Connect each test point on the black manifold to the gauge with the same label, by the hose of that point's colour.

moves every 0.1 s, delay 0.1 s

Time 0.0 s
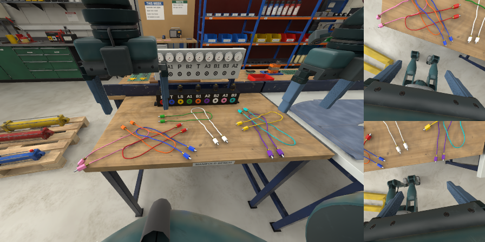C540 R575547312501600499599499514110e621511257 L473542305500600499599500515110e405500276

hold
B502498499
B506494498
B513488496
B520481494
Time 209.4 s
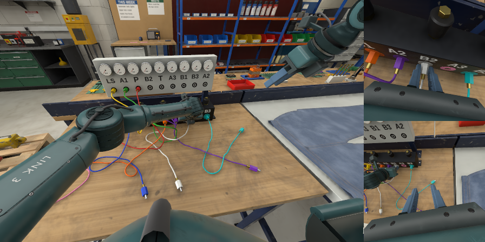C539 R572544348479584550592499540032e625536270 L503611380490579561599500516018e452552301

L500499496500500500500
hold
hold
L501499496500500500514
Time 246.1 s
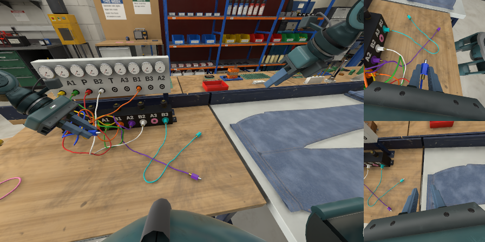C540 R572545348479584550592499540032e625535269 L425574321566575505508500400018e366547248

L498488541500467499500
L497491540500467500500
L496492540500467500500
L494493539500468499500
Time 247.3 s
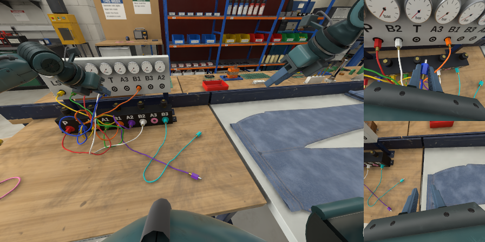C540 R572544348479584550592499540032e625535269 L416563370503575566600500495018e379536271

L492512530500484500500
L494518527500492500500
L496519523500497500500e513504514
L497515516
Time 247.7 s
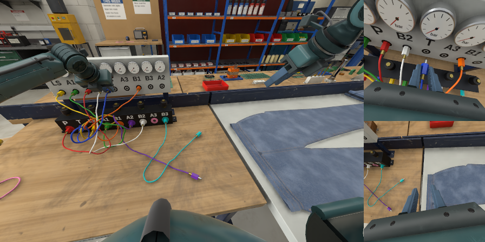C540 R572544348479584550592499540032e625535269 L413567380490575565599500515018e385537278

L499508510
hold
L500501501
hold
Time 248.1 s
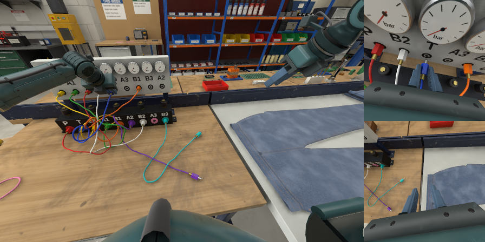C540 R572544348479584550592499540032e625535269 L412572385490575565599500515018e388538281

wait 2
L500500502
L499500504501499500500
L499500506
L498501507
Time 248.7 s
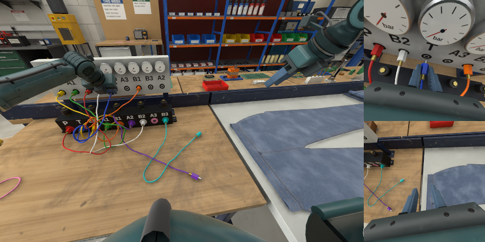C540 R572544348479584550592499540032e625535269 L412572386490575566599500516018e388538281

L498500509
L499500510
L499500510
L498501513502500500500
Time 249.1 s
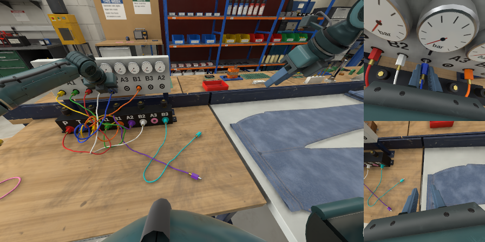C540 R572544348479584550592499540032e625535270 L412572389489575565599500516018e390539284

L498501514
L497502516503500500500
L497502518504500501500
L497503517
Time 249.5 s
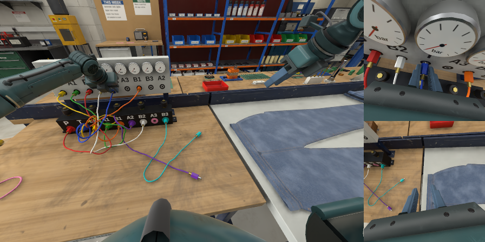C539 R572544348479584550592499540032e625535270 L412572392489575565599500516018e393539286

hold
hold
L497503515504500500500
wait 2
L498502511
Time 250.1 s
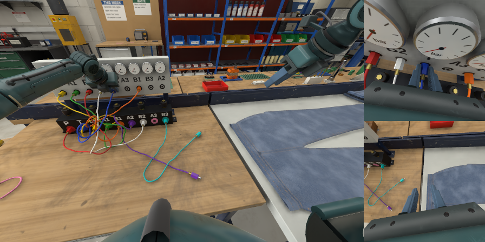C539 R572544348479584550592499540032e625535271 L411572392489575565599500516018e393539287

L499501506503500500500
L500501501502500500500
L500500497501500500500
L501500497
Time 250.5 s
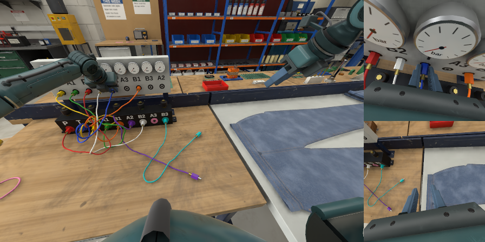C540 R572544348479584550592499540032e625535269 L411572391489575566599500516018e392539285

L501500497
hold
hold
L501500497499500500514
hold
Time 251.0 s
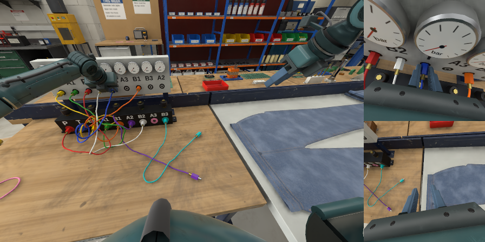C540 R572544348479584550592499540032e625535269 L411572391489574566599500516018e391539284

hold
hold
hold
hold
L500495496500500500494
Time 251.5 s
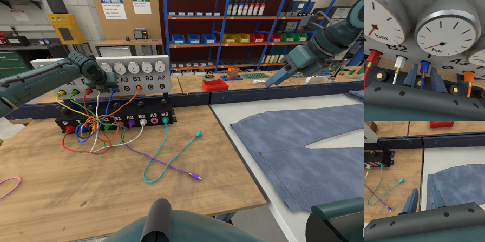C540 R572544348479584550592499540032e625535269 L412572390489575566599500516032e391539284

L500490491
L497483484500498500500
L492481477500496500500e485488485
L480487470500491499500
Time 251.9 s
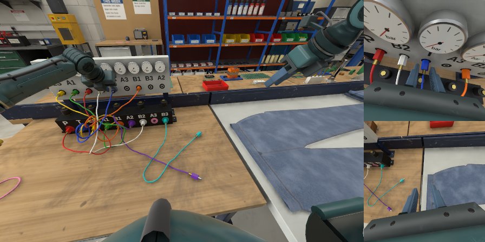C540 R572544348479584550592499540032e625535269 L411568387488575566599500517026e389538282

L467495464499485499500
L456504460499481499500
L451508457499478500500
L450512455499477500500e477502466
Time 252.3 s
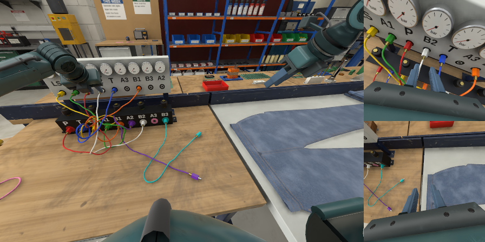C540 R572545348479584550592499540032e625535269 L396566370475575561592499539026e377537268

L451513454499478499500
L451514453499478499500
L452515452499478499500
L454515452499478499500
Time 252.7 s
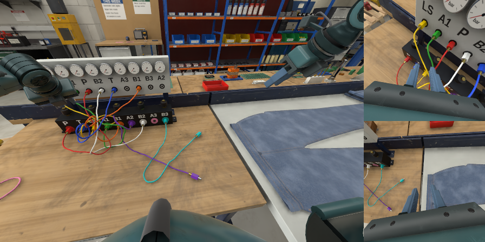C540 R572544348479584550592499540032e625535269 L376571351457576549575499566026e369539253

L454514451499477499500
L455514450499477500500
L456514449499478500500
L458514448499478499500
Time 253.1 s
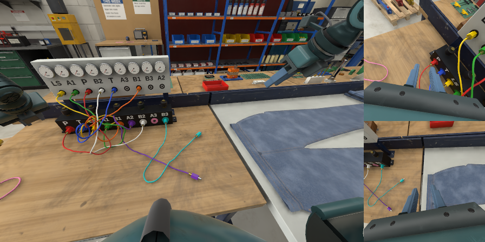C540 R572544348479584550592499540032e625535269 L359576332445576535553499585026e365542243

L459514448499477499500
L460514447499477499500
L460514447500477499500
L462514446500477499500
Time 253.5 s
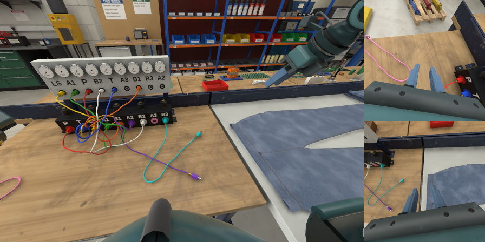C540 R572544348479584550592499540032e625535269 L340583307438577512519500598026e362544225

L463514445500477499500
L464514445500477499500
L464515444500476499500
L466515444499476499500
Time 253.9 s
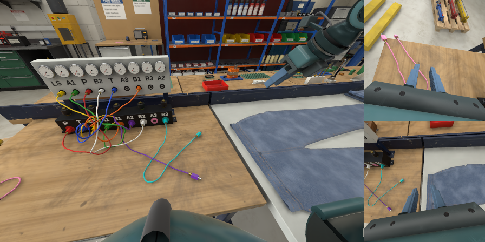C540 R572544348479584550592499540032e625535269 L326588287437578494490499599026e363545215

Re500500501 L467515444499476499500e504504480
L467516443500475499500e504505482
L468516444501475499500
L471517446500476499500
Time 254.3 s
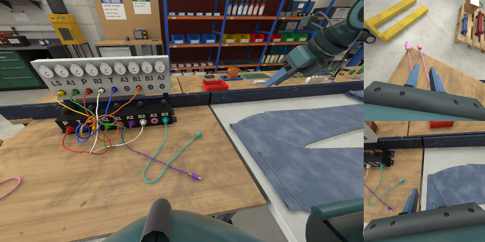C540 R572544348479584550592499540032e625535269 L312594264444578473456500590026e364546207

L474519451500478500500
L480522463500483500500
L488523477500490500500
L495519490500495500500
